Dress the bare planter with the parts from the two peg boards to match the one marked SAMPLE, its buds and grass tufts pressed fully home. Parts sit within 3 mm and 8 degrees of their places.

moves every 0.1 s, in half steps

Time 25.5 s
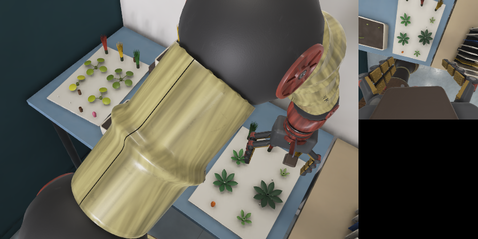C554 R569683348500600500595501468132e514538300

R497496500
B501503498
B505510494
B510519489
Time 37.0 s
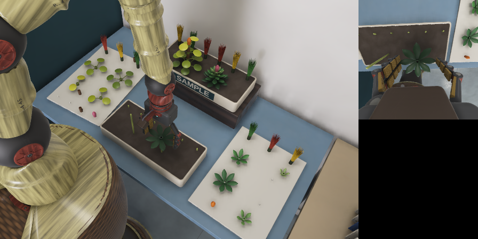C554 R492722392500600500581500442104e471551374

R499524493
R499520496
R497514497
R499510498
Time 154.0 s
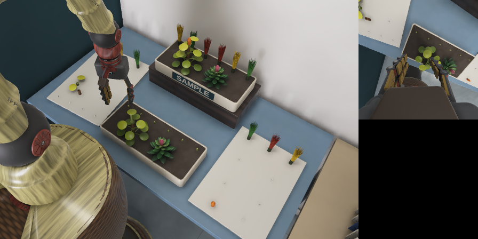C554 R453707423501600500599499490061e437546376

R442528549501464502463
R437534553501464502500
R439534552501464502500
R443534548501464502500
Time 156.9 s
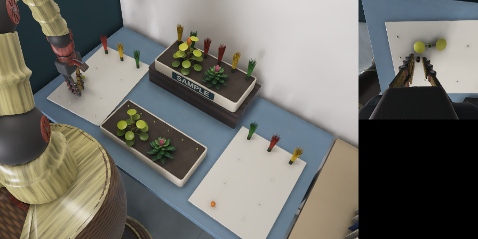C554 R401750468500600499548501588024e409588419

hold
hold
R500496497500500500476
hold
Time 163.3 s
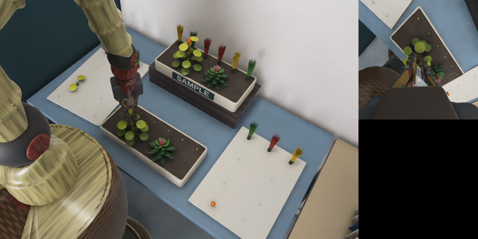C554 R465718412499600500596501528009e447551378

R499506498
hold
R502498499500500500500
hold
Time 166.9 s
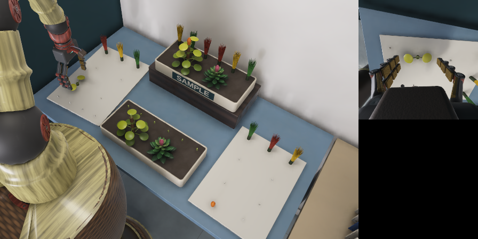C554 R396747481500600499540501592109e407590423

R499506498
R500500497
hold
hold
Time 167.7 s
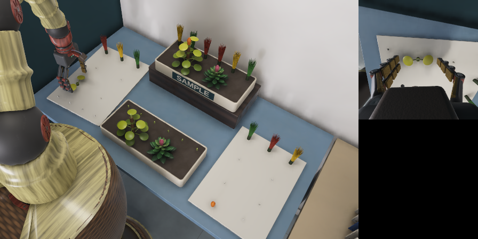C554 R396752481500600500541500591109e407593424

R499518496
R502510496
R500502497
R500498497
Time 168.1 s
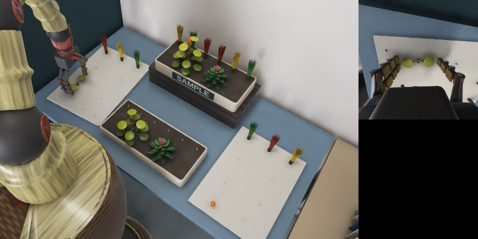C554 R395754480500600500541500591109e407596425

hold
R502496499500500500480
hold
R500496497
hold
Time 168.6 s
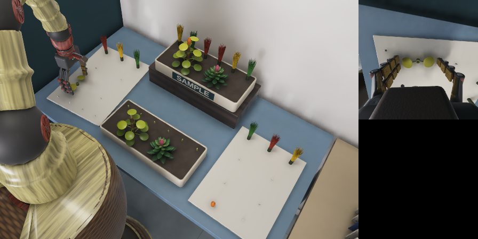C554 R396754481500600499541501591106e407596425

hold
hold
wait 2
R500496497500500500495
hold
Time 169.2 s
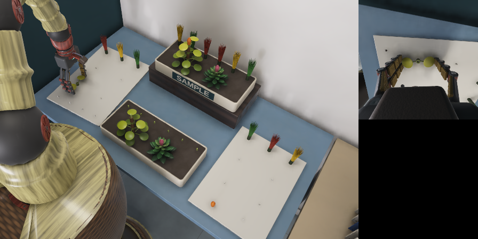C554 R396754480500600499541501591093e407596425

hold
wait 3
R500484497
R502470496
R510450487502502499500e506470482
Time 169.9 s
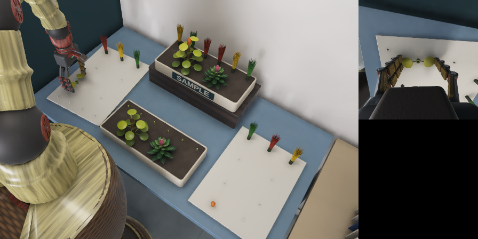C554 R396750480500600500541500591093e407594424

R523438474500504500500e514458473
R540430457500506500500
R556432442500510500500
R563440432497510500500
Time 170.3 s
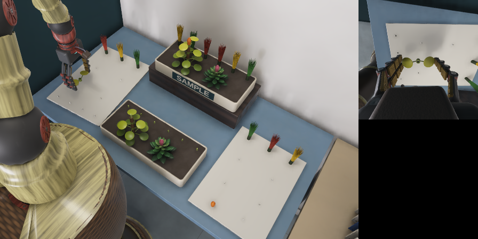C554 R406736470500600501546499589093e412580415

R566444429497508500500
R569450429497508500500
R569454427499508498500
R569454427499508498500
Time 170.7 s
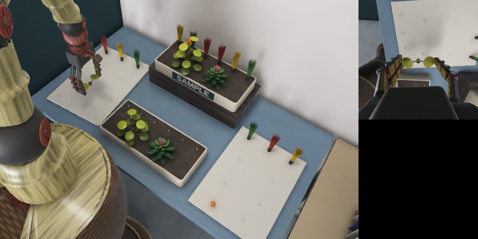C554 R421726455499600501551499586093e421567404

R570456424497508500500
R571456425497508500500
R572456427499508498500
R571456425497508497500
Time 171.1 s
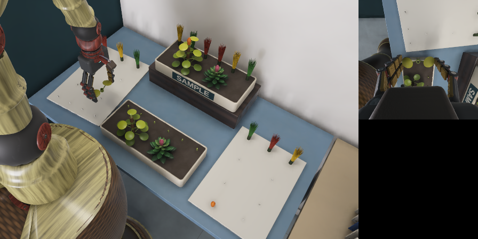C554 R436717440499600501556500583093e430556392

R571456422497508497500
R572456424499508498500
R571456425497508500500
R572458427496508498500
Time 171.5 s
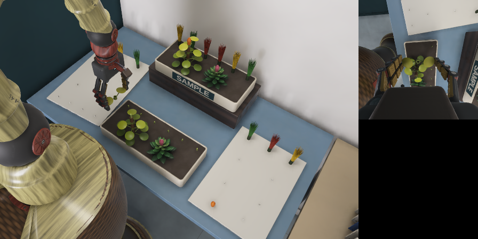C554 R452708424499600501561500579093e437547378

R571462428497508497500
R560472437499508498500
R547482450499510498500
R527496470
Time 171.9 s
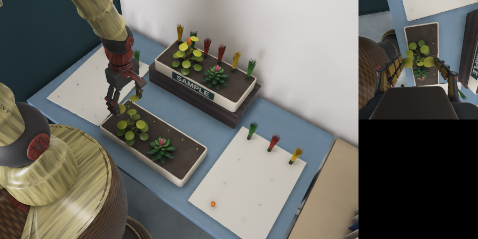C554 R463703412499600501566500575093e441542367

R513504487
R505504496499502498500
hold
hold
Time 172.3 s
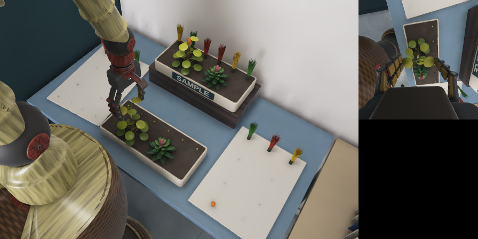C554 R464704412500600500567500574093e442543368

R502496496500500500500
hold
R500498497
hold
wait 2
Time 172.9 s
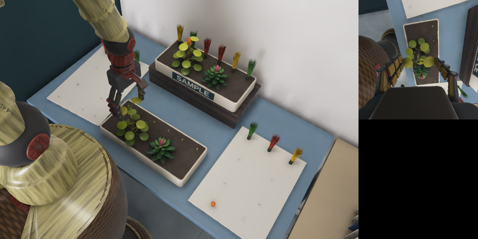C554 R464704412500600500567500574093e442543368

R500506497
R500516497
R500526497
R499528496
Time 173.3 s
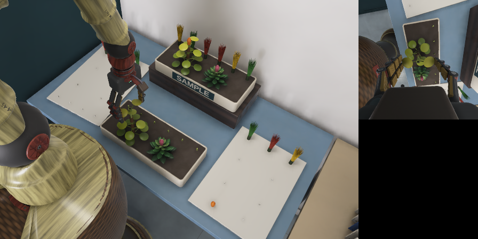C554 R464708412500600500567500574093e443545371

R499522496
R500514497
R500510497
R500508497
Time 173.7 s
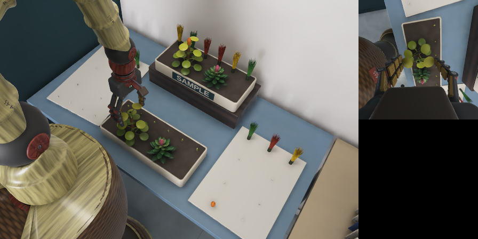C554 R464712412500600500567500574093e445548373

hold
hold
hold
hold
R500504497
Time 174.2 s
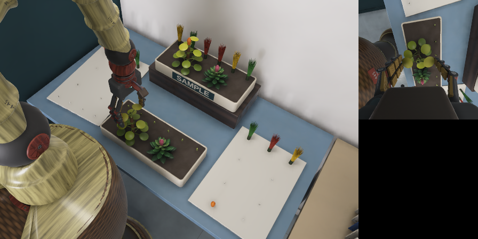C554 R464713412500600500567500574093e445548374

R500512497
R500514497
R500512497500500500515
R500506497
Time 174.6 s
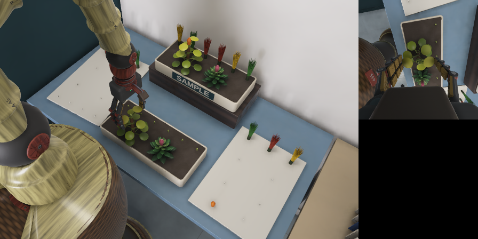C554 R464716412500600500567500574093e446550376

hold
hold
hold
hold
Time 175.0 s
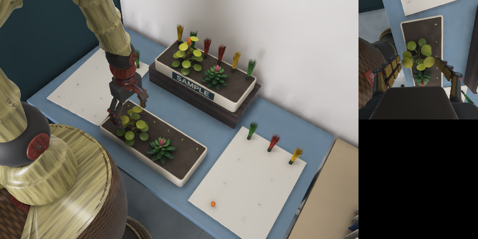C554 R464716412500600500567500574107e446550376

hold
hold
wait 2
R500484497
R502470496500500500460
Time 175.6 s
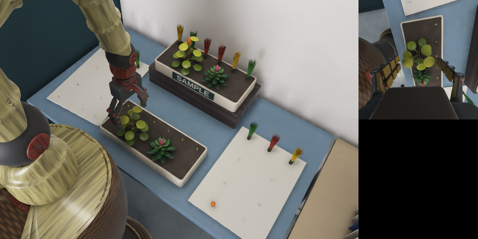C554 R464715411500600500567500574108e446550376

R516462485500506500460
R531464468500514500460
R555478451501522502500
R573496434500528500500
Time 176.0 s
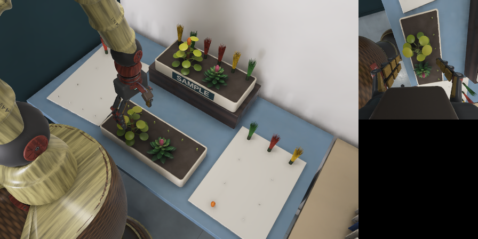C554 R471709406499600501574500568103e447545368

R579512426499528498460e544512475
R578522427499524498460
R576526429499520498460
R578528427497520497460
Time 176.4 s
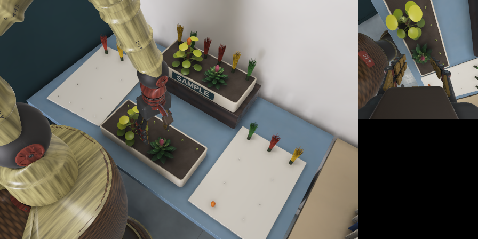C554 R488713391499600501585500553069e458548363

R576532426497522497460
R578532427497524497500
R576530429497524497500
R576530429499524498500
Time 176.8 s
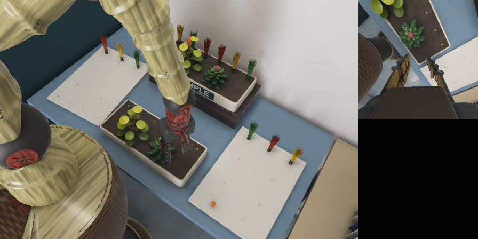C554 R506720376499600501593500538045e472554357

R575532427499522498500
R573534428496520498500
R573538431496520498500
R573540434497520497500
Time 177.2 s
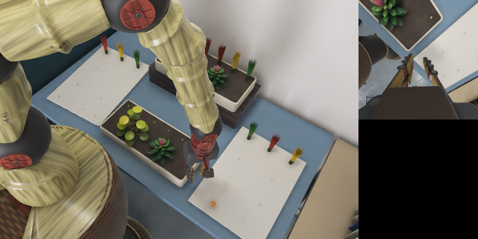C554 R522728361499600501597501522029e485562349

R568544438497524497500
R559546445497526497500
R540544460497520497500
R522538477499514498500
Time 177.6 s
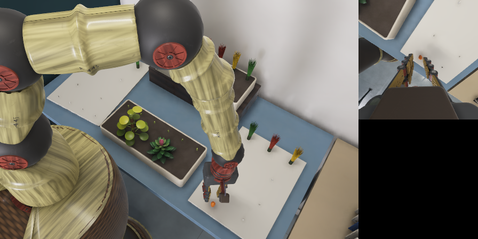C554 R536738349499600501600501506029e496572343

R508528491
R502516499
hold
R497498500
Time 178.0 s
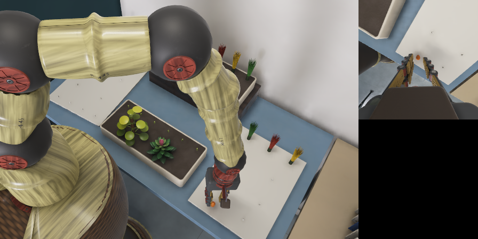C554 R537743348499600500600501503029e499576342

hold
hold
hold
hold
R496498501
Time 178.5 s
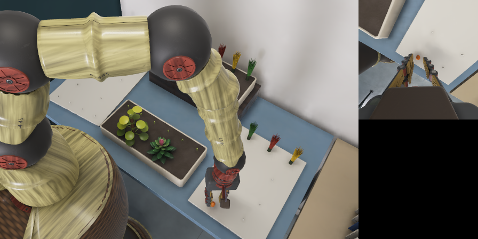C554 R537743348499600500600501503029e499576342

R494498502
hold
hold
hold
R497504497
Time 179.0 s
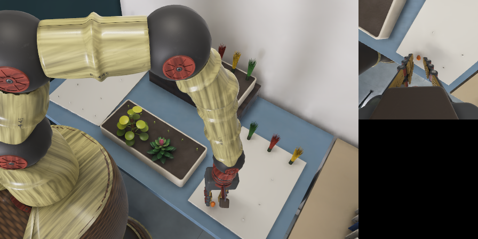C554 R537743348499600500600501503029e499577343

R497514497
R497526497
R499530498
R497524500
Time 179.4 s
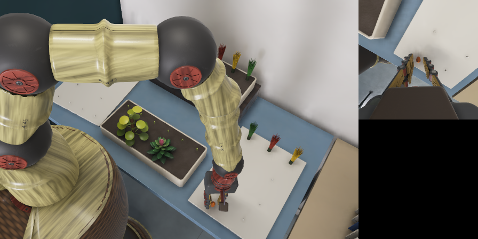C554 R537750348499600500600501503029e502581343

R494514499
hold
R497498500
R499496498500500497471
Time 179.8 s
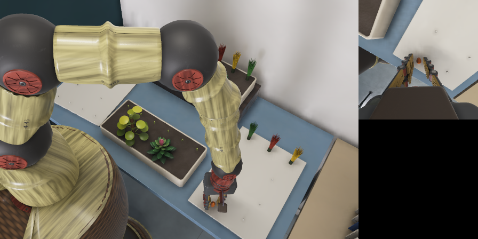C554 R537751348500600500600500503029e503583343

hold
R497496500500500500500
hold
hold
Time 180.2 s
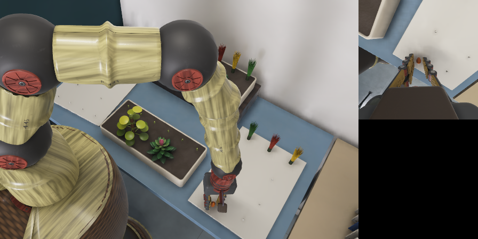C554 R537751348500600500600500503022e502583343

hold
hold
R497498500
hold
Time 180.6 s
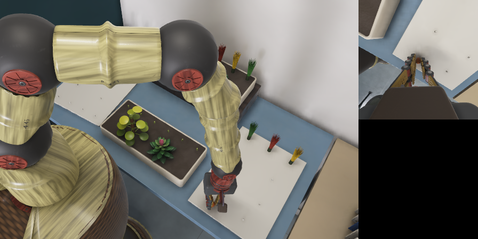C554 R537751348500600500600500503014e503583343

hold
hold
hold
R497486500
R496472501
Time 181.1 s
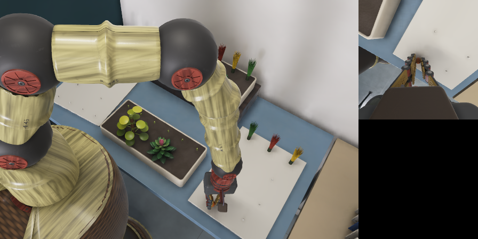C554 R537749348500600500600500503014e502582343

R486452508500504500500
R475438520500508500500
R458430537500514500500
R440432550500520500500
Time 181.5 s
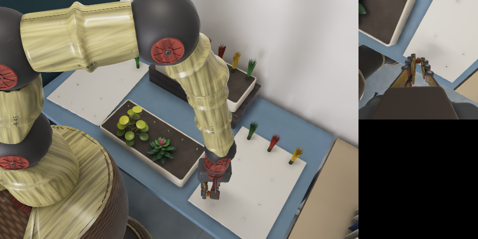C554 R530736354501600500600499494014e494571345

R431438561501520502500
R428446563500516503500
R428450563500514503500
R426452564501514502500
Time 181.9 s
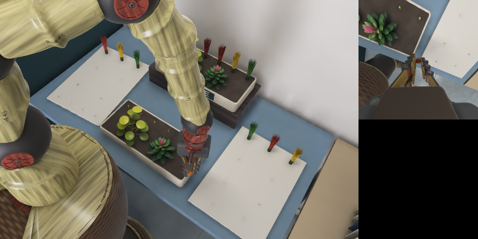C554 R514725367501600499598499482014e481559353

R423454567503516503500
R423456567503520503500
R423456567501520502500
R424456568501518502500
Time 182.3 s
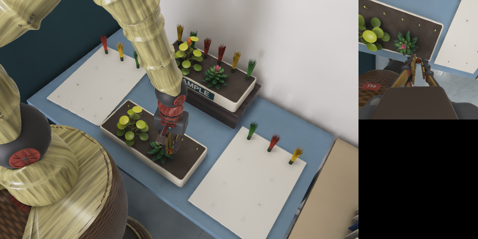C554 R498716382501600499595499468014e466551360

R424456568503518503500
R424456566503516503500
R424456566503514503500
R426456567503514503500
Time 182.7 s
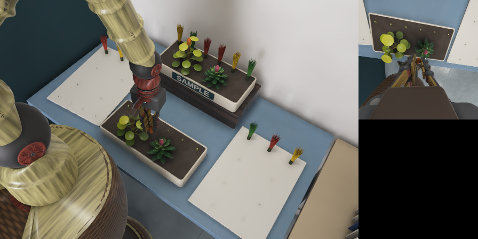C554 R481707396501600499590499457014e452544363

R426458567503516503500
R427462566503516503500
R437472556503518503500
R453482543503520503500
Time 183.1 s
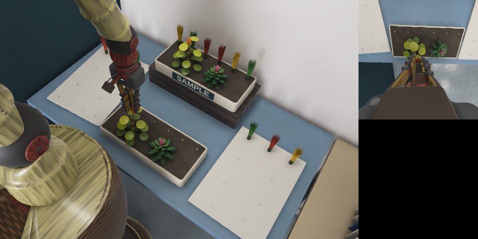C554 R466700409501600500584499446014e442540364

R473494524501516502500
R489502509501508502500
R497504500
hold
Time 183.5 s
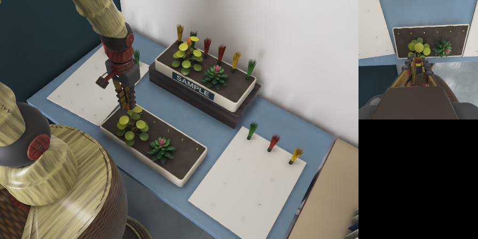C554 R464700412500600500581500441014e440540366

hold
hold
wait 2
R505498496
hold
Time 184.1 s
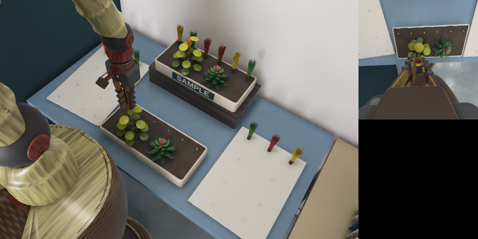C554 R464700412500600500581500441014e441540366

hold
hold
hold
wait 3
R500508497501500502500
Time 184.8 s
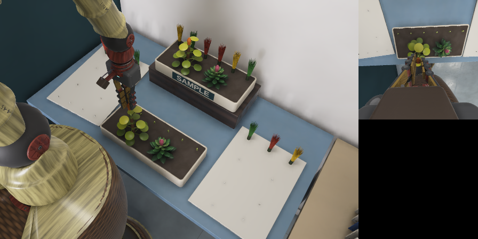C554 R464701412500600500581500441014e441540366

R500518497
R500526497501500502500
R502526499
R500522497503500500500
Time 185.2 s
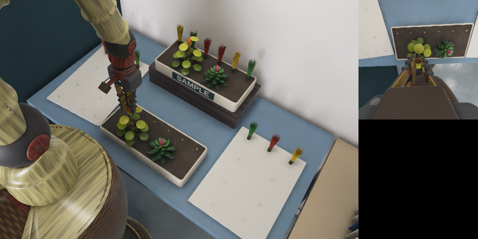C554 R464706412499600500581501441013e443543370

R500514497
R499510496
R499508498
R499506498
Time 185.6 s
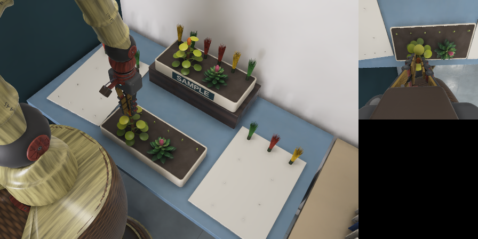C554 R464709412499600502581501441013e444545371

hold
hold
hold
R499506498
R497510497
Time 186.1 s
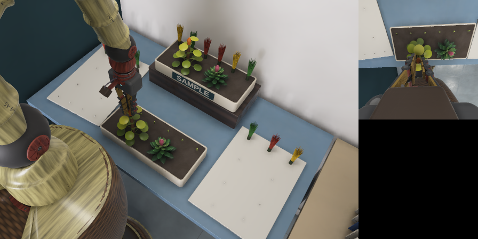C554 R464709412499600501581501441013e444545372

R497512497
R497514497
hold
hold
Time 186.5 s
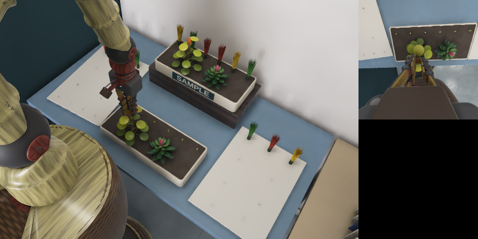C554 R464710412500600502581501441013e445546373

R497500497
R499496498
R499494498
hold
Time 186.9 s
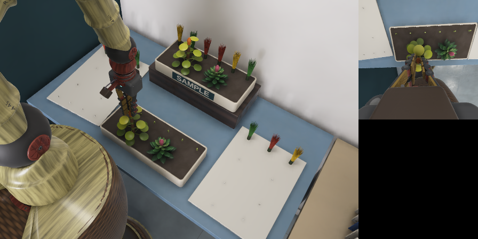C554 R464710412499600501581501441014e445546372

hold
R499494498501500502515
hold
hold
R499494498500500500500
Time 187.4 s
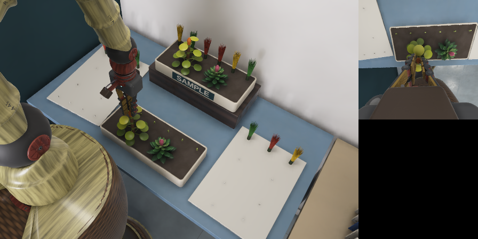C554 R465710412499600502581502441014e445546372

hold
hold
hold
hold
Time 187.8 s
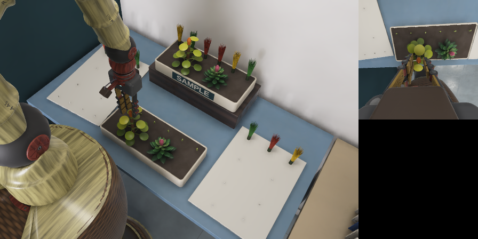C554 R464710412499600502581502441029e445546372

hold
hold
hold
R500484497
R501470502500500500517
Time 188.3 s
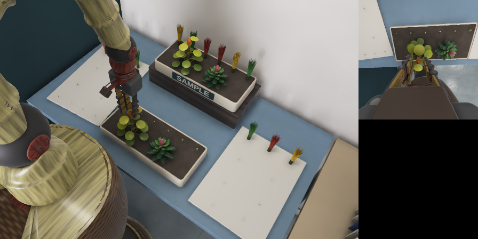C554 R464709412499600501581502441029e444545371

R500458523
R498460545
R497476577
R496496601
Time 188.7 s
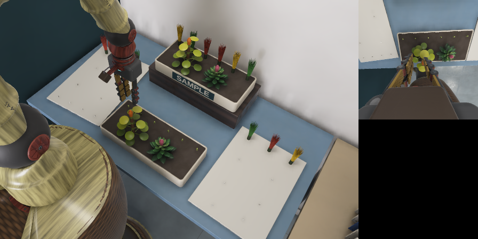C554 R464702422499600501581502441034e442543373

R498510609500500500500
R497516608500500500500
R496520603
R496522603
